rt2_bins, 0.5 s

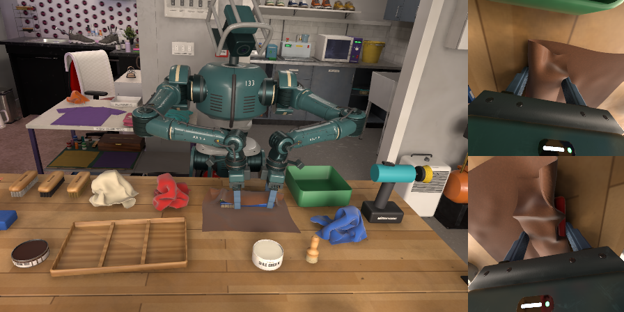R 438 18 17, 0 8 -100, -100 1 0, 72. L 430 127 16, 0 -9 -100, 100 -1 0, 64. Base. Camera 1350 -55 604, -90 5 -43, 3 100 6

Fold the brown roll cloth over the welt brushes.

0 125 128 128 128 128 129 95 126 128 128 127 128 128 120 128 128 128
